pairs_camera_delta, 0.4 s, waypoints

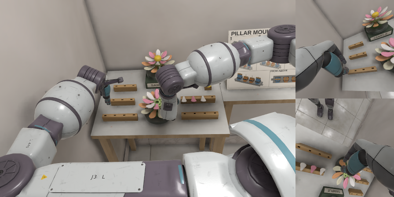R 103 34 1059, 11 -8 99, -16 98 10, 6, tips 21 40 153, 23 77 155, 9 54 93. L -182 0 1077, 11 68 72, 25 68 -69, 5, tips 21 -40 153, 24 -76 155, 8 -55 93. Base. Camera 928, -11 -68 -72

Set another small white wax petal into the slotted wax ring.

R: position x=+158 y=-25 z=+44 rotation rx=+3.9 ry=-0.5 rz=-1.1 grip=+1 thumb thumb_x=+0 thumb_y=+0 thumb_z=+0 index index_x=+0 index_y=+0 index_z=+0 middle middle_x=+0 middle_y=+0 middle_z=+0 | L: position x=+0 y=+0 z=+0 rotation rx=+0.0 ry=+0.0 rz=+0.0 grip=-1 thumb thumb_x=+0 thumb_y=+0 thumb_z=+0 index index_x=+1 index_y=+1 index_z=+0 middle middle_x=+0 middle_y=+1 middle_z=-1 | base forward=+0 left=+0 turn_left=+0.0
